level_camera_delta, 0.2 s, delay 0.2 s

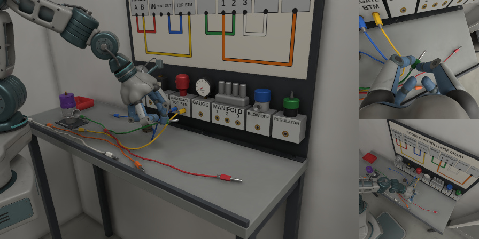R -69 320 820, 50 87 4, -18 15 -97, 27, tips 0 -25 161, 3 0 152, 0 20 124, -21 0 124. Base. Camera 431, -2 36 93, 100 5 0

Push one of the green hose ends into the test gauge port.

R550479459491468502486t500512495i499500499m500501501r500500499 B500500500
